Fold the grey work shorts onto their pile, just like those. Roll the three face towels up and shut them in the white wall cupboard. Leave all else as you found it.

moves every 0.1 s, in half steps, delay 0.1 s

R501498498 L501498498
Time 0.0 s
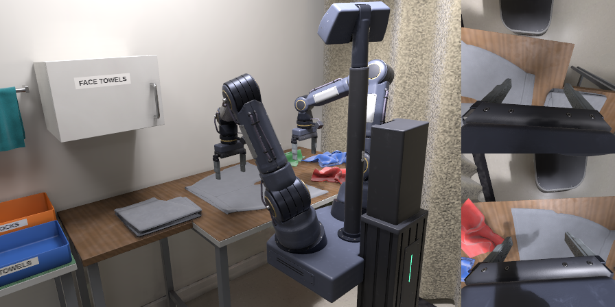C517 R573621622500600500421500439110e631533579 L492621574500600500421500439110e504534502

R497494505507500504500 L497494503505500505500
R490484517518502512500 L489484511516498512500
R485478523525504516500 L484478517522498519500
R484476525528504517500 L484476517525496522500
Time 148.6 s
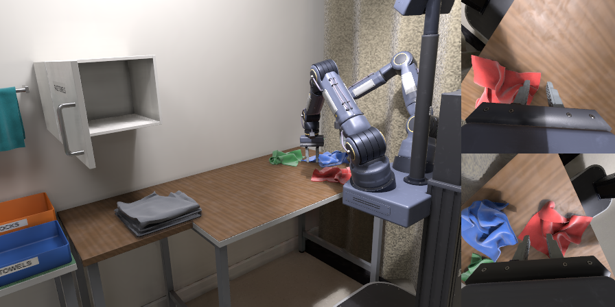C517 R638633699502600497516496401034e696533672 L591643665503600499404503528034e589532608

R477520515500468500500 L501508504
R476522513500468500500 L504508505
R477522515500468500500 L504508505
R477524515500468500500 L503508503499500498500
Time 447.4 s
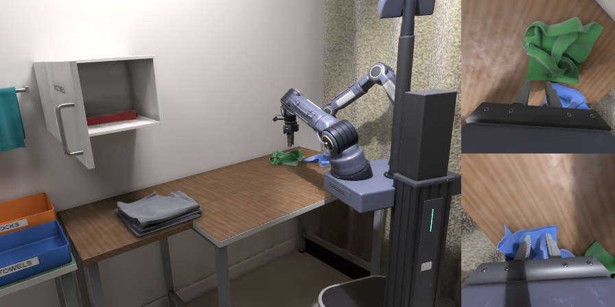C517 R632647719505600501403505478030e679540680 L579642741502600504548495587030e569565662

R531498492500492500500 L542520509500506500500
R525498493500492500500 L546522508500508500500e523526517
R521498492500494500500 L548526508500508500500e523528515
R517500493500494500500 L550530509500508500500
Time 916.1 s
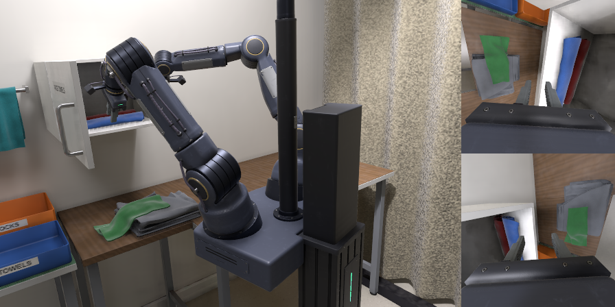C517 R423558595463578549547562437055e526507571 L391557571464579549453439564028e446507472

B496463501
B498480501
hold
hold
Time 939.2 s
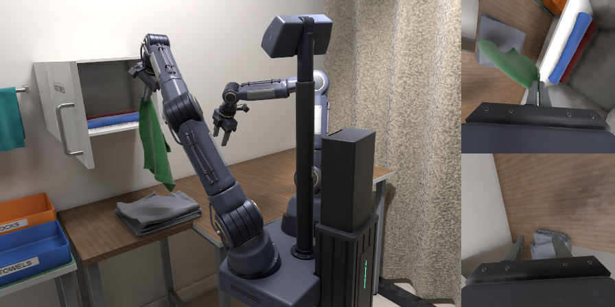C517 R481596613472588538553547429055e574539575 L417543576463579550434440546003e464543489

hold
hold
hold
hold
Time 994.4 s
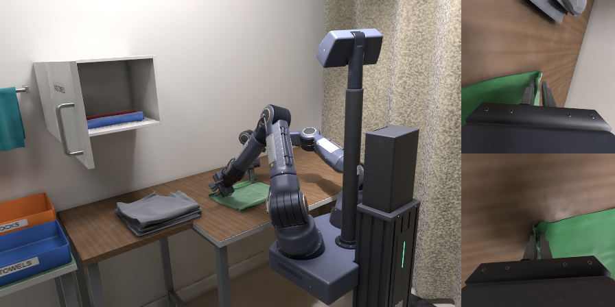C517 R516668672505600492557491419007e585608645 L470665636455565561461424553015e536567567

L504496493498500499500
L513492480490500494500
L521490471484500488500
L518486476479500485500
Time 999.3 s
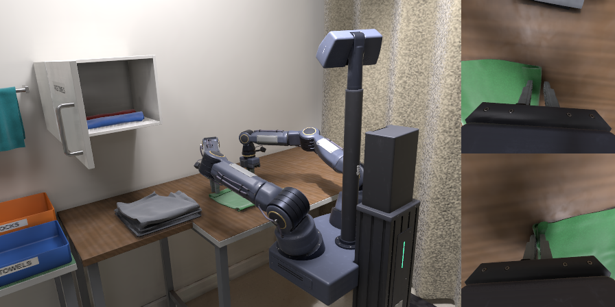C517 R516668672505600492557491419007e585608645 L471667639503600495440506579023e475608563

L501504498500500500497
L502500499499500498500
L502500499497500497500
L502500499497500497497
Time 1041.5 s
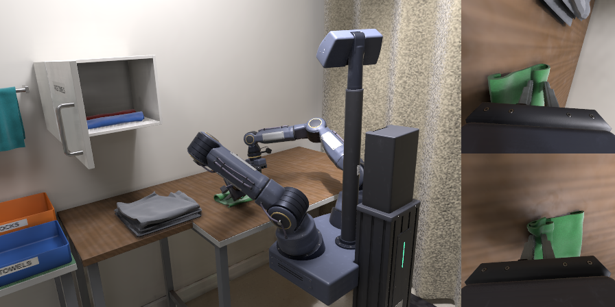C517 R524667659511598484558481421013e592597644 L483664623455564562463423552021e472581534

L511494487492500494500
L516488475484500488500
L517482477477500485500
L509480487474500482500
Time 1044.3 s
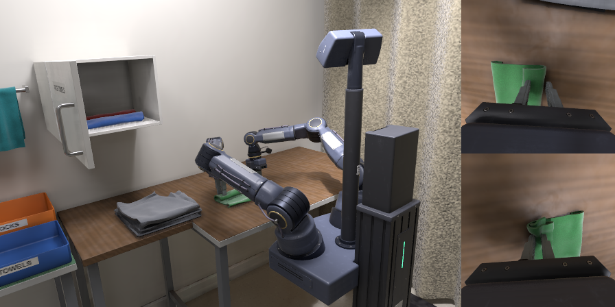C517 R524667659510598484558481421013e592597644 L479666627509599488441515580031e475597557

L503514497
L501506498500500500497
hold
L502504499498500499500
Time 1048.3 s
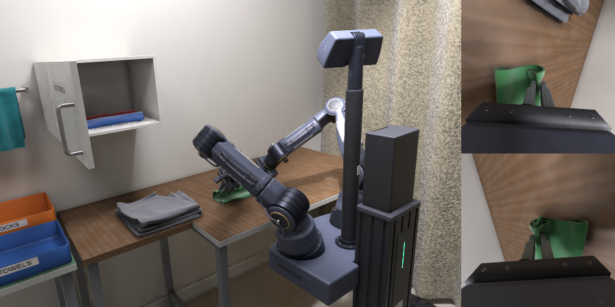C517 R523661662459571558542571444011e611574634 L478661629458571557459429558010e477576535

R509498489523500517500 L508496490525498516500
R509498487521500517500 L509498489523500517500
R509502487513500511500 L511500487515500510500
R510504485507500504500 L510504485
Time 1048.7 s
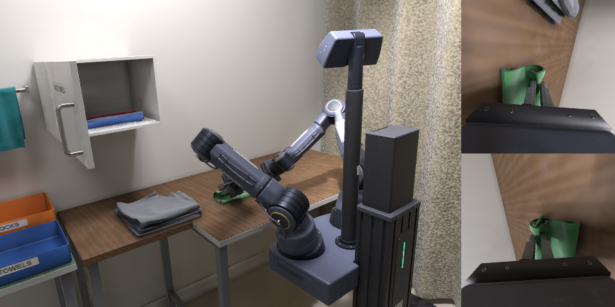C517 R525661659452557566534582454011e610576636 L480661627452557567467418546008e475579535

R512508484500500500500 L512508482500500500500
R514512482495500495500 L514512482495500497500
R514514482490500492500 L514514482490498492500e499500498
R512514482487500491500 L512514482487500491500
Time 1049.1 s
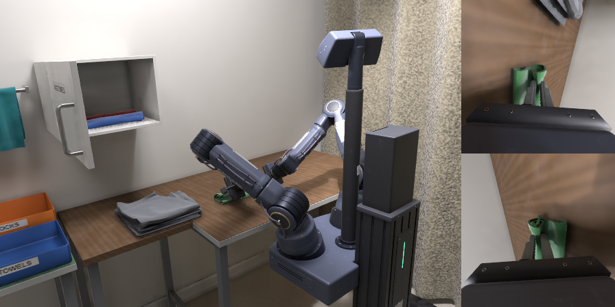C517 R527663656453560565536580452011e610576636 L482663623453560564464420549008e475579535

R508508490490500492500 L507508488490500494500
hold
hold
hold
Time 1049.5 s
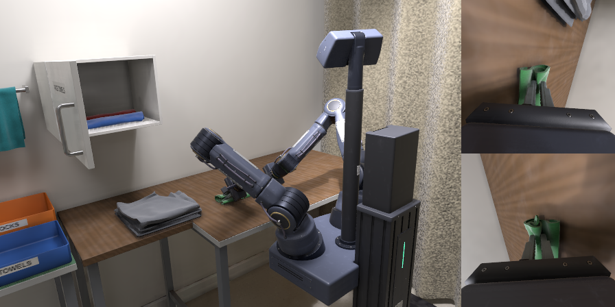C517 R528665655455565562539576448011e611575635 L483664622455564562462423552008e475578534

R501498498
R501498498500500500514
hold
hold
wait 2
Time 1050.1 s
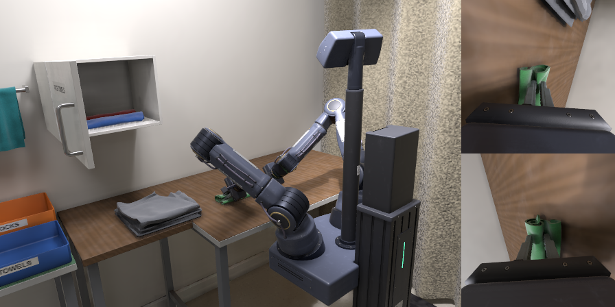C517 R528664655455564562539576448024e611575635 L483664622455564562462423552008e475578535

R500500500
R499496502
hold
hold
hold
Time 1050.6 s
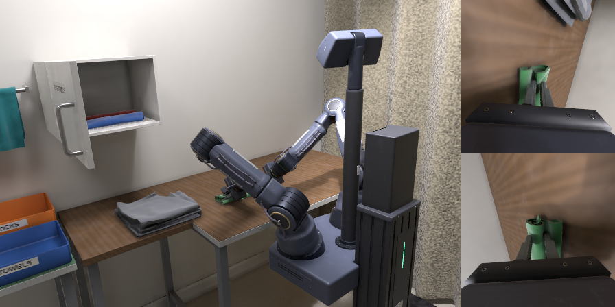C517 R528664655455565562539576448025e611574634 L483664622455564562462423552008e475578535

R503498497498500501500
R511494487493500496500
R518488476485500490500
R517480477479500483500
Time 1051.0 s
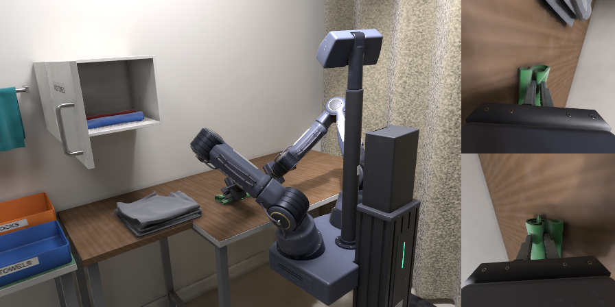C517 R530663653458569558541572444025e613572632 L483664622455564562462423552008e475578535

R509476487474500482500
R501472498474500480500
R498470501472500481500
R496472501472500481500
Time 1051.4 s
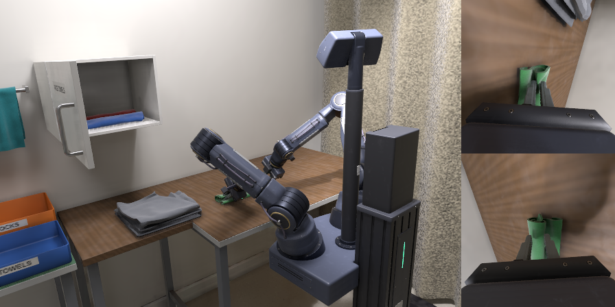C517 R530658652468584544550554432025e616567627 L483664622455564562462423552008e475578535

R497478503472500481510
R495490505471500479500
R495498505471500479500
R494502508471500479500
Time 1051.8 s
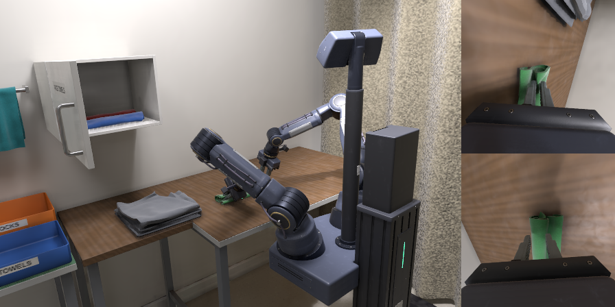C517 R529655653482595526556531423035e613571632 L483664622455564562462423552008e475578535

R494502510472500481500
R493502512472500481500
R491502513472500481500e455550531
R488502516472500481500
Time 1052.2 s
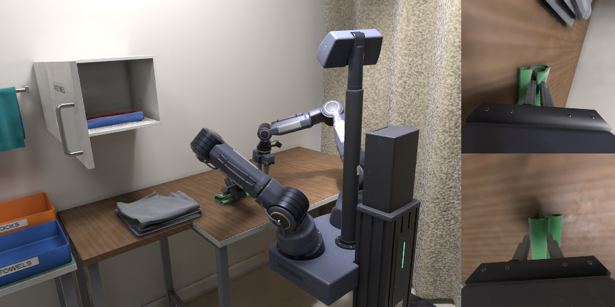C517 R527655656496600506559507420035e605580638 L483664622455564562462423552008e475578535

R488502516474500482500
R492500510484500488500
hold
hold
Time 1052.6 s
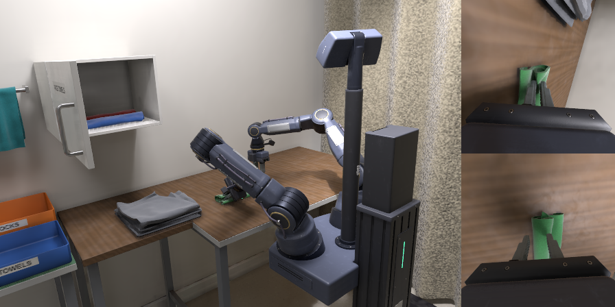C517 R525656658505600493559491420035e597586640 L483664622455564562462423552008e475578535

hold
R501510498497502497500
R503520497492506494500
R503528495492506494500
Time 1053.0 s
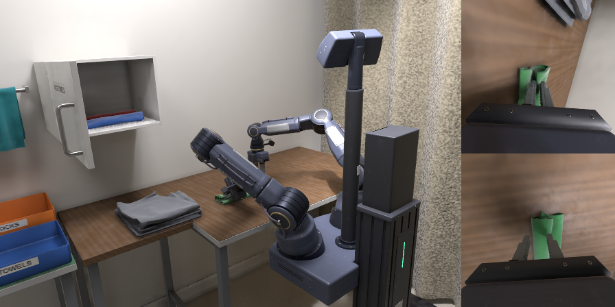C517 R526658658507599490557488419035e596588641 L483664622455564562462423552008e475578534

R503526497495506495500
R503528497
R503526497
R503526497
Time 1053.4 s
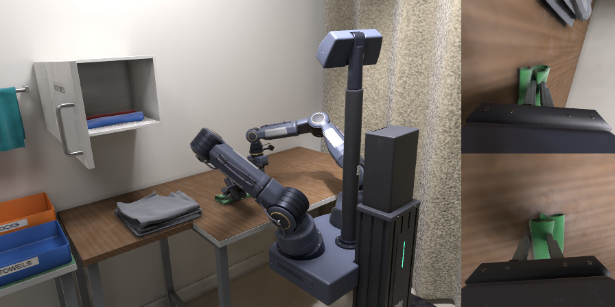C517 R526664657509599488555485418035e595591642 L483664622455564562462423552008e475578534

R503524497
R501516498
R501506498500500500497
R501504498498500501500
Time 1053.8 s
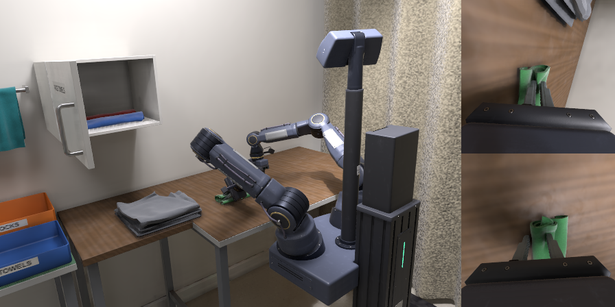C517 R526667657509599488555485418035e595592642 L483664622455564562462423552008e475578535

hold
R502504499498500499497
hold
R500502500499500498497
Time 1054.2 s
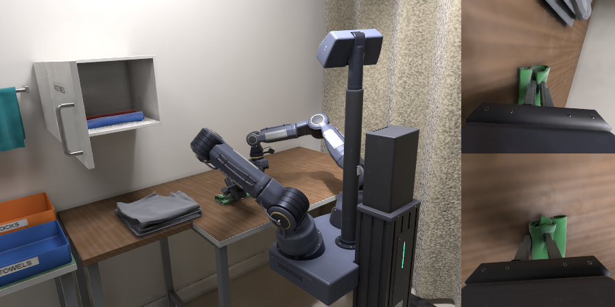C517 R526667657510598485555482418030e594593643 L483664622455564562462423552008e475578535

hold
R500502500500500500497
R502502499498500501500
R502502499500500500497
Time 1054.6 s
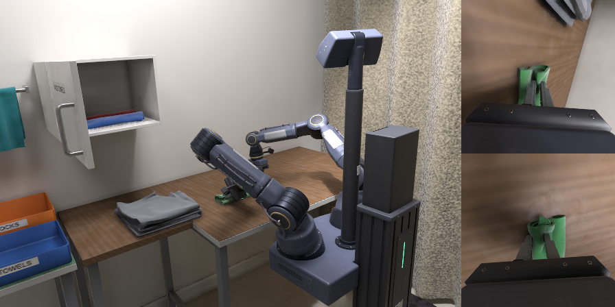C517 R526666657511598484554481418025e594593643 L483664622455564562462423552008e475578535

hold
R500502500500500500497
hold
R500504500500500500497
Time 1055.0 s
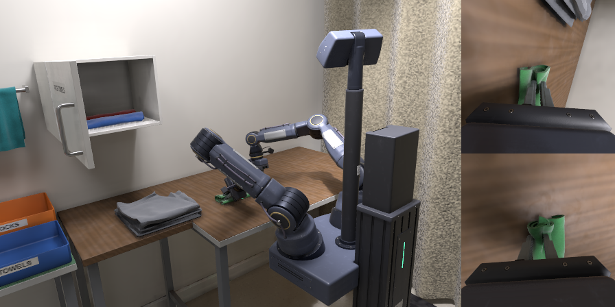C517 R526666657511598484554481418021e593593643 L483664622455564562462423552008e475578535

R502502499
R502502499502500499497
hold
R502504499501500502497
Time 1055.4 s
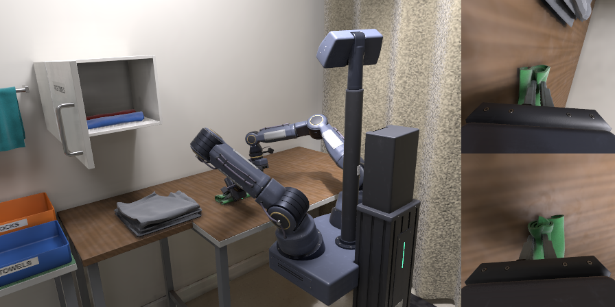C517 R526666657511598484554481418017e593593643 L483664622455564562462423552008e475578535

hold
R502504499500500500497
hold
R502504499502498499497
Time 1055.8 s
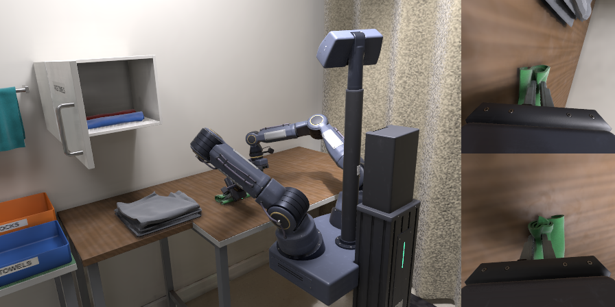C517 R526666657511598484554481418015e593593643 L483664622455564562462423552008e475578535

hold
R502504499500500500497
hold
R502504499500500500497
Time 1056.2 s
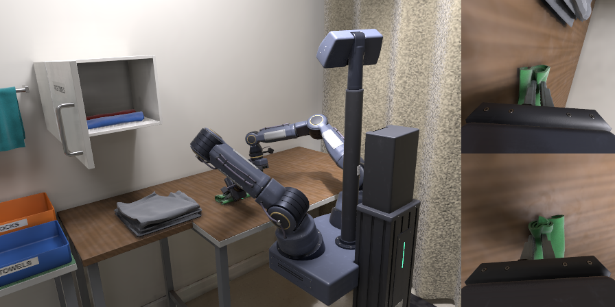C517 R526666657511598484555481418014e593593643 L483664622455564562462423552008e475578535

L502500499500500500515
hold
hold
hold
hold
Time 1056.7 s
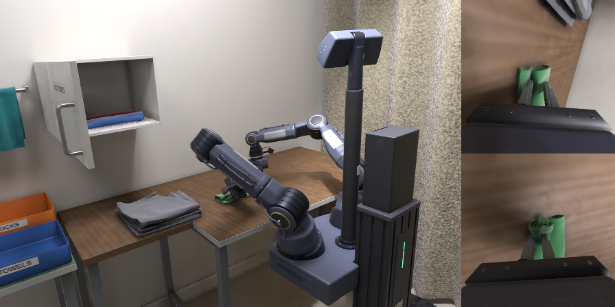C517 R526666657511598484555481419014e593593643 L483664622455564562462423552023e475579535

L498496501
L499494502499500498500
L499494502
hold
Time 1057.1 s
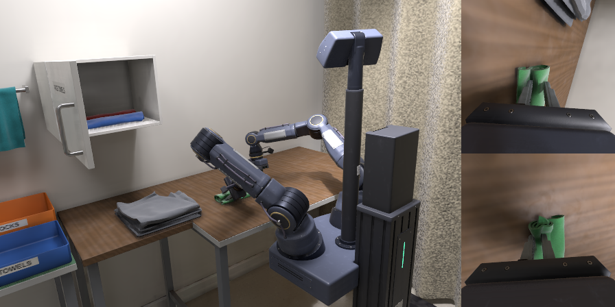C517 R526666657511598484555481419014e593593643 L483664622455565562462424552023e475578534

hold
L503498497
L510494485493500496500
L518488474482500488500
L515480477477500483500
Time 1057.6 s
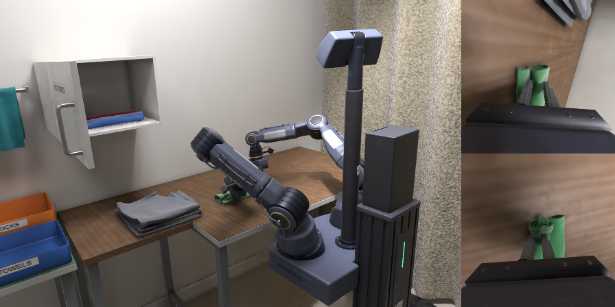C517 R526666657511598484555481419014e593593643 L484663620457568560460426555023e477575532

L509476487474500482500
L501472498474500480500
L501470502472500481500
L499474504471500479500
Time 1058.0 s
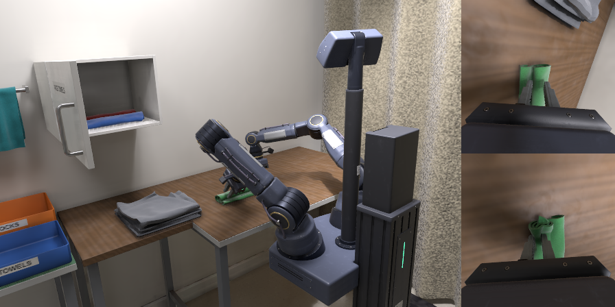C517 R526666657511598484555481419014e593593643 L485658619466582546451443566023e481570529

L500478506471500479512
L495490505471500479500
L496498507470500479500
L494502508471500479500
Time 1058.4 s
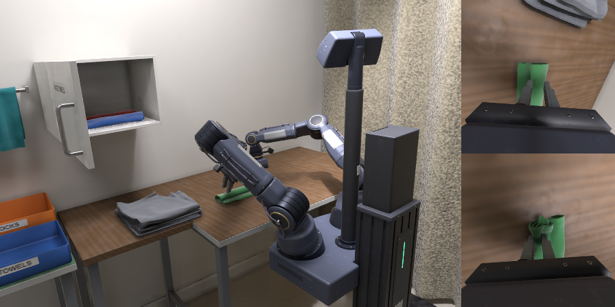C517 R526666657511598484555481419014e593593643 L484655620480594528444465576023e478574533

L493502512471500479500
L491502513472500481500
L490502517472500481500
L486502518472500481500
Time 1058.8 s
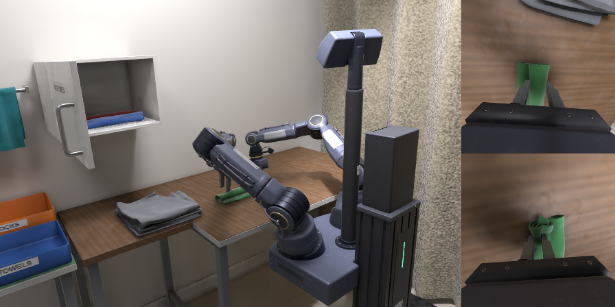C517 R526666657511598484555481419014e593593643 L482655623495600508441490580035e476582543

L486502518474500482500
L492502510484500488500
hold
hold
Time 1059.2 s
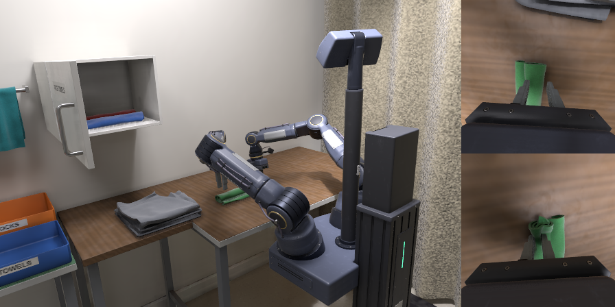C517 R526666657511598484555481419014e593593643 L480656626506600493441509580035e476589552

hold
L500510500496502499500
L500520500491502496500e497526519
L502526499491502496500e495530520
